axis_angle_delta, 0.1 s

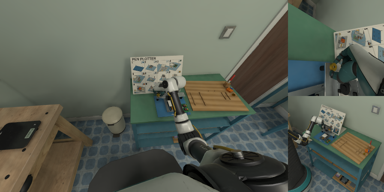R 540 -265 79, 19 -16 -97, 65 76 1, 12, tips 15 28 125, 16 66 126, 6 44 68, -10 41 61, -22 40 55. Base. Head -15 48. Camera 82 -24 655, 62 -17 -76, -26 -97 1

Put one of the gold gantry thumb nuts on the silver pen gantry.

position: 0.0 0.0 0.0; gripper: 1.4; thumb: -1.0 -0.1 0.0; index: 0.9 0.1 0.0; middle: 0.0 0.0 0.3; ring: 0.0 0.0 0.2; little: 0.0 0.0 0.2
base: 0.0 0.0 0.0
